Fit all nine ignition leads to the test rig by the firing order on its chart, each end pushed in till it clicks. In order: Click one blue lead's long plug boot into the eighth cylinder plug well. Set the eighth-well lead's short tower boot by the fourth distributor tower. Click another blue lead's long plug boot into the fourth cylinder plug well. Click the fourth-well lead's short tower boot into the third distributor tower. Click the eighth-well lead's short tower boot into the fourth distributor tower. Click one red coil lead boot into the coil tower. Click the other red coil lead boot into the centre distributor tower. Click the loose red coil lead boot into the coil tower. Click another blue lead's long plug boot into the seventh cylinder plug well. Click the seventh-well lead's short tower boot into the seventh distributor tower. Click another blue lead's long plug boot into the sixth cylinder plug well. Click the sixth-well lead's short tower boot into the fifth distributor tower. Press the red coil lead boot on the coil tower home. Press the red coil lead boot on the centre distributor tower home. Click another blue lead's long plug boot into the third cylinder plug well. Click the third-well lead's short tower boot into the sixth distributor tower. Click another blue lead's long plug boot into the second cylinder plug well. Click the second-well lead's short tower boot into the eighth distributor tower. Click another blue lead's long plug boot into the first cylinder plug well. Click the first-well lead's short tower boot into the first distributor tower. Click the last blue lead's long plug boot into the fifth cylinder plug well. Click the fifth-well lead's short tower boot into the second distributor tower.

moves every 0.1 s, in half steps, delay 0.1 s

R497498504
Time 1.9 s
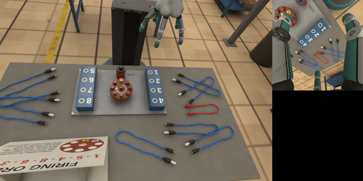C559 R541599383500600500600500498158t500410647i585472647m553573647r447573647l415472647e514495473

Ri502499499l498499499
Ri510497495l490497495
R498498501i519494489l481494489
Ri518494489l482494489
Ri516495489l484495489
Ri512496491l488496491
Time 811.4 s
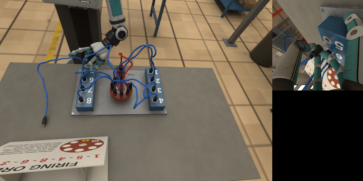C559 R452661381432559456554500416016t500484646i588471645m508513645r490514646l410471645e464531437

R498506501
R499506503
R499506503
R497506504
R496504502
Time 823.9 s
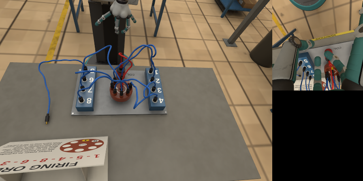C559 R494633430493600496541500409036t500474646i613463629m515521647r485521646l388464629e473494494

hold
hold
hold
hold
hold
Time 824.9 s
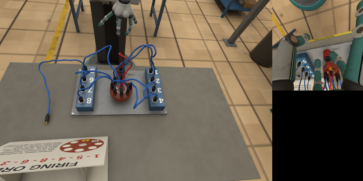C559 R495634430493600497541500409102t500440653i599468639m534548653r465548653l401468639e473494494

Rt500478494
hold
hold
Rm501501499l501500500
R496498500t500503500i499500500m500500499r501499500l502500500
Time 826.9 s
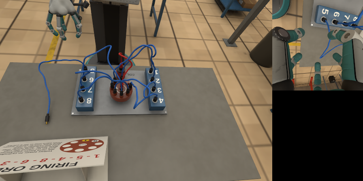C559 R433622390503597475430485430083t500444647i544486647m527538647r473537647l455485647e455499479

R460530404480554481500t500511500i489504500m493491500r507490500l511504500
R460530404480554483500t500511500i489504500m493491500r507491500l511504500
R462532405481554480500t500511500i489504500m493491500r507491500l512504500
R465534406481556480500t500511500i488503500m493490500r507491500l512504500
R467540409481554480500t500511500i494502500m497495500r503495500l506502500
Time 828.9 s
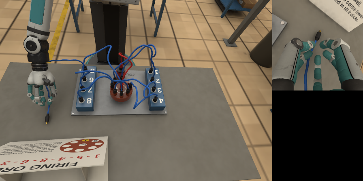C559 R414668327503578438404519520028t500478647i521493646m513518646r488518646l480493646e438547434

hold
R502512490502502499500
R505526478504502500500
R506532475504502500500
R504528476504502500500
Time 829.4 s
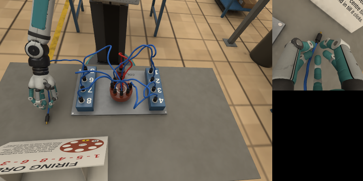C559 R415673323502580440404519522028t500478647i521493646m513518646r488518646l480493646e438553431

R503522483
R503516488
R501514488
R499514489
R499516489
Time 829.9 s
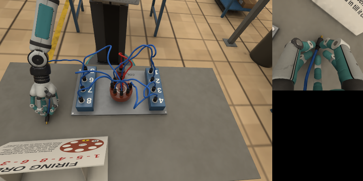C559 R415678319502581441404518522028t500478647i521493646m513518646r488518646l480493646e439561429

R502514490
R503508496
R500500500
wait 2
Rt500502499i499501500m500499500r500499500l501500500
Rt500506499i496502500m498497500r502496500l504501500
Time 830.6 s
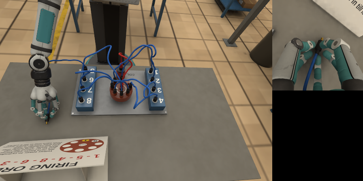C559 R415681317502581441404518522028t500478647i521493646m513518646r488518646l480493646e439564428

Rt500505500
Rt500504500i496501500m497497500r503496500l505502500
Rt500504500i495501500m497496500r503496500l505502500
Rt500505500r503496500l505502500
Ri495501500m497496500r503496500l505502500
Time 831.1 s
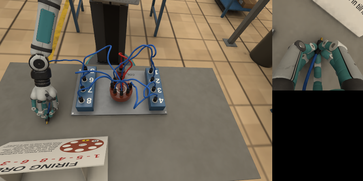C559 R415681317502581441404518522014t500486647i515495647m509513647r491513647l486496647e439564428

Rt500499500i500500499m497496500r500499500l503501500
Rt500501499i498501499m499499499r501498499l502501499
Rt500509495i488504493m494491493r508489492l512504492
Rt500517491i478507487m488483486r514481486l522507485
R501498502t500520488i473509481m485478481r517477480l527509480
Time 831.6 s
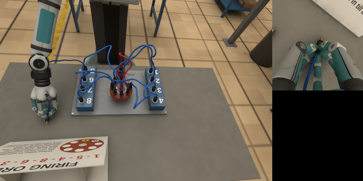C559 R415680317502581441404518522009t500488646i514496646m506510645r493511646l489496646e439564428

Rm486480483
R500500504
R500500504r514478482l524509482
R501496506
R501492506
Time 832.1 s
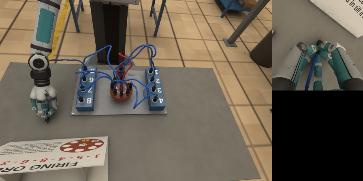C559 R415679317502580441404518522006t500491645i513496646m507509645r494511646l491496646e439563428

R499486507
R499480507
R500484504
hold
hold
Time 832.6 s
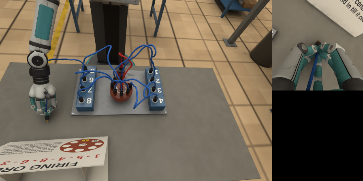C559 R415677317502581441404518522005t500491645i510497645m506509645r495510646l491496645e439561429

hold
hold
hold
R501474511503498501500
R503450519505496502500
R502438523506494504500
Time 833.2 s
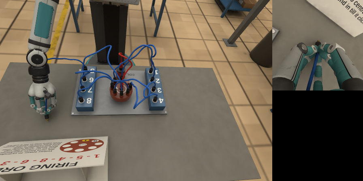C559 R416671319502582443404517521005t500491645i510497645m506509645r495510645l491496645e439555430

R504438527507492505500
R507430532510484506500
R513422540512476507500
R517414549514470511500
R520410555518466514500
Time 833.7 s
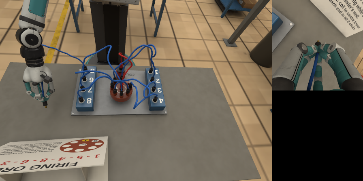C559 R418652329505587451400509505005t500491645i510497645m506509645r495510645l491496645e442537438

R521408557519468515500
R524408557520470517500
R526408558522470518500
R527412560523472520500
R536420565522470523500
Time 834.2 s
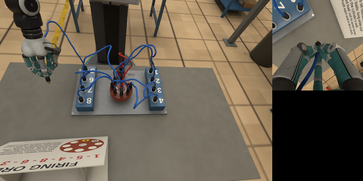C559 R425628345501595469403494477005t500491645i510497645m506509645r495510645l491496646e449518451

R546430571522466523500
R554440574520458517500
R560452577520452513500
R564462580519450511500
R566468581518450509500
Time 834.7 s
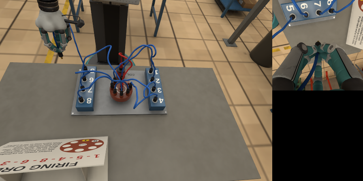C559 R440613366494599484422486439005t500491645i510497645m506509645r495510645l491496646e459505466

R570472579518450509500
R572476578516450510500
R575484575513452509500
R576492569510458511500
R578504564505462511500
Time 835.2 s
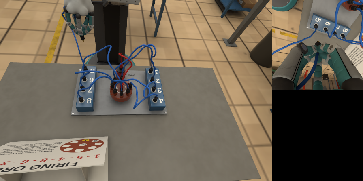C559 R460608386489599492458488410005t500491645i510497645m506509645r495510645l491496646e467498481

R580512559503466512500
R579514557501466511500
R578516555499466512500
R579520553499468512500
R580522545501468511500
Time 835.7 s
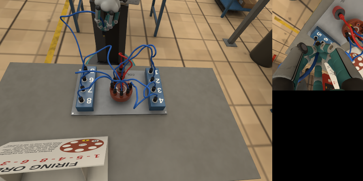C559 R482613401480597487491485402005t500491645i510497645m506509645r495510645l491496646e472495491

R581526534500470513500
R582530522499474516500
R580534510499478516500
R575538499496482515500
R574538493496482515500
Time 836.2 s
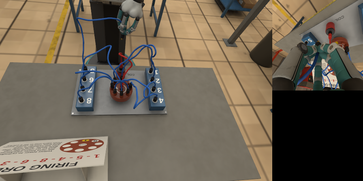C559 R504622406469593480516485403005t500491645i510497645m506509645r495510645l491496646e483498485

R573538491496482515500
R564534491498484514500
R552528492497488512500
R528514498
R507502501498498501500
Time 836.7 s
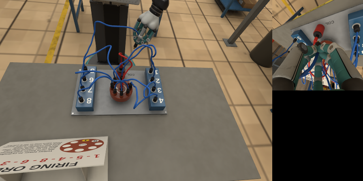C559 R520630403461588474530486406005t500491645i510497645m506509645r495510645l491496646e496505476

hold
hold
hold
hold
R496510482
R494522461497498499500
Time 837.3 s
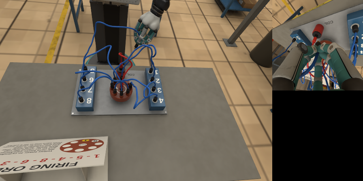C559 R520630402461588473531485406005t500491645i510497645m506509645r495510645l491496646e496506475

R493530445496498500500
R493532441496500500500
R493532441496500500500
R492530442496498500500
R490524447497498499500
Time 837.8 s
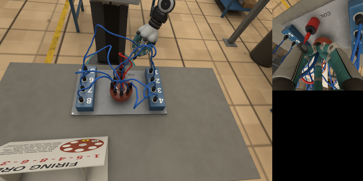C559 R519639386461587471531483407005t500491645i510497645m506509645r495510645l491496646e500514463

R491518453502500495500
R491512458505500493500
R489510459507500492500
R489508459507500492500
R487508460509500491500
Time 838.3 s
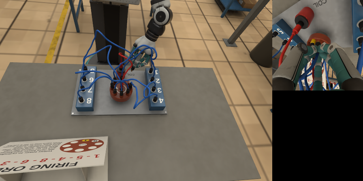C559 R516644373466591475530485406005t500491645i510497645m506509645r495510645l491496646e499520455

R486508462509500491500
R486508467507500492500
R485506474506500490500
R483504479506500490500
R481504485506500490500
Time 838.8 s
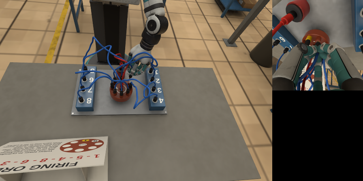C559 R513647364474595482529490405005t500491645i510497645m506509645r495510645l491496646e495525448

R484504486506500490500
R489502492
R495500498501500497500
hold
hold
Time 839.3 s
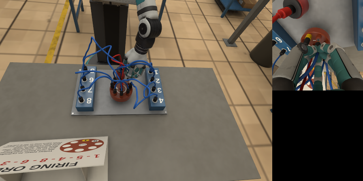C559 R511648361479597485529492405005t500491645i510497645m506509645r495510645l491496646e493526446

hold
hold
R495498503
hold
hold
hold
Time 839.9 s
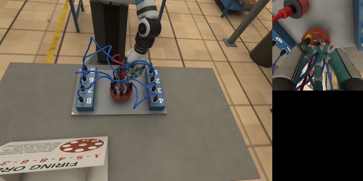C559 R511648361478597485529492405005t500491645i510497645m506509645r495510645l491496646e493526446

R497502499505500496500
R495504498507500492500
R495506498505502493500
R496506500504502494500
R497506504
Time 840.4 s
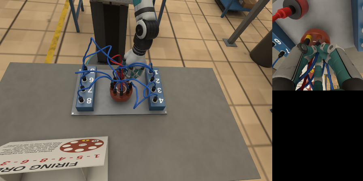C559 R510650361482598489528494404005t500491645i510497645m506509645r495510645l491496646e492528444

R497504504
R498504501
R498506501501500497500
R496504502
hold
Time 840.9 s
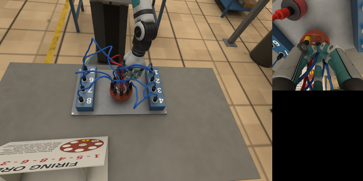C559 R510651361484598490528494404005t500491645i509497645m506509645r495510645l491496646e491528444

hold
R494504501501500497500
R490506498503500496500
R493510499
R494514501
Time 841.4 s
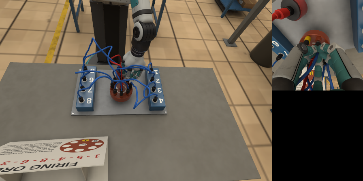C559 R510652361485598491528495404005t500491645i510497644m506509645r495510646l491496646e491529443

R494514501
R494518501
R494522501
R494524501
hold
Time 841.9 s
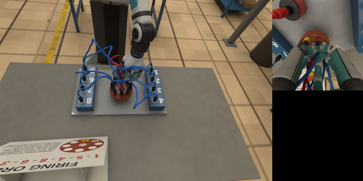C559 R510653360485598491528495404005t500491645i510497644m505509645r495510646l491496646e491530442

hold
R494512501
R494508501
R494504501
R494500501
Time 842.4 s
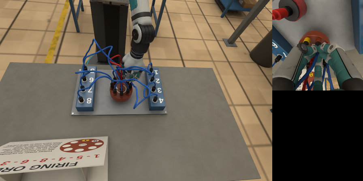C559 R510653360485599491528495404005t500491645i510497644m505509645r495510646l491496646e491530443

R494494501
R494492501
hold
R496490502
hold
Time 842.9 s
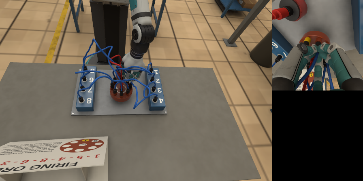C559 R510653361485599491528496404005t500491645i510497645m506509645r495510646l491496646e491529443

R496492500
Rt500515490i478506484m487481484l523509482
R496496502t500508493i486504489m492487489r508485488l515506488
R499498503t500495499i501499498m501500498r499499497l499501497
Rt500486502i512496502m508509502r492508501l488498501
Rt500486503i514496503m509511503r491510502l486498502
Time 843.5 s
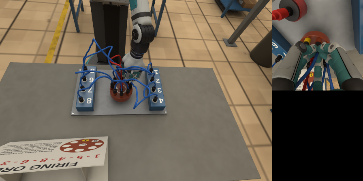C559 R510653361485598491528495404012t500485644i512496644m507511644r493511645l488494645e491529443

R496492502r491511502l486498502
R496492502i505498501m503504501r494508501l489498501
R503486505499500503500r496505501l492498501
R507482510496500506500
R516480519492500511500t500501499l495498501
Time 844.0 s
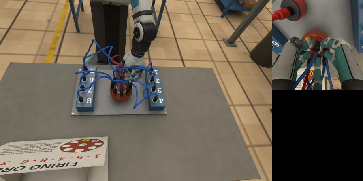C559 R511651361483598489528495404035t500475647i523492646m514519647r483523647l475493646e492528445

R523482524489500514500r500499500l497498501
R526484530488500517500r502498500l499498501
R526486534486500518500r503497499l504500500
R524484544486500516500
R517482554485498514500l504501499
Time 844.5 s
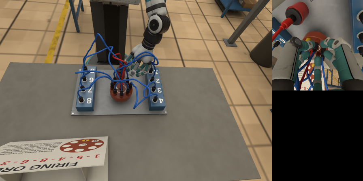C559 R517647370468592478530487405033t500477646i523492646m514519647r485521647l475492647e499523452

R515480557484498512500r501499500
R513482554486500512500
R507490532493500508500
hold
R496500502
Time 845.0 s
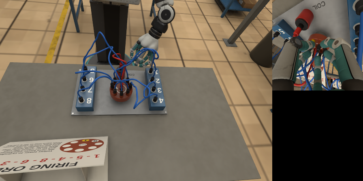C559 R520643379461587469532481407032t500477646i523492646m514519647r486520647l477492646e502518459

hold
hold
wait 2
R502490530499500498500t500497500i502500500m501502500r499502500l498500500
R503482561498500496500t500494500i505498500m503505500r496504500l495499500
R505474582497498495500t500491500i508497500m505507500r495507500l492498500
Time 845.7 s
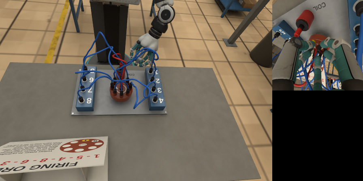C559 R520643382462587469532481407033t500476646i523492646m514520647r486520647l476492646e502517461

R503474592498498492500t500490500i510497500m507509500r493509500l490497500
R501474598501502488500t500489500i511497500m507509500r493509500l489496500
R495474598502506486500t500489500i512496500m507510500r493510500l489496500
R488474597503510483500t500489500i512496500m507510500r493509500l489496500
R487474596504510480500t500489500i512496500m507510500r493510500l489496500
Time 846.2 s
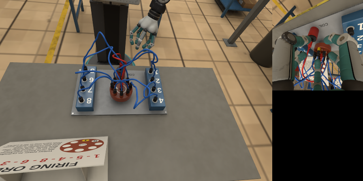C559 R521636409470590468528476407066t500459646i539487646m524533647r476533647l461487646e493502482

R487476582505510482500t500489500i511496500m507509500r493510500l489496500
R488480566504508485500t500489500i511496500m507509500r493510500l489496500
R492490537m505507500l492498500
R497496512l495499500
hold
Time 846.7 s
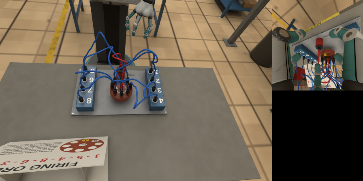C559 R518631426480594471519475405096t500444646i553482647m533545647r467545647l447483646e484496492

Ri501500500
hold
hold
hold
hold
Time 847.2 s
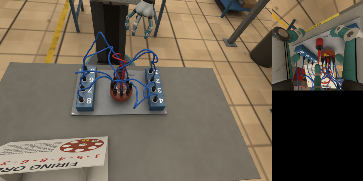C559 R519631426480594472519476405099t500443646i555482647m534547647r466547647l445482646e484496492

hold
hold
hold
hold
hold
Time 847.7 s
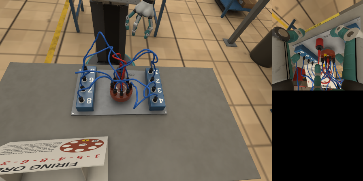C559 R519631426480594472519476405099t500443646i555482647m534547647r466547647l445482646e484496492

done
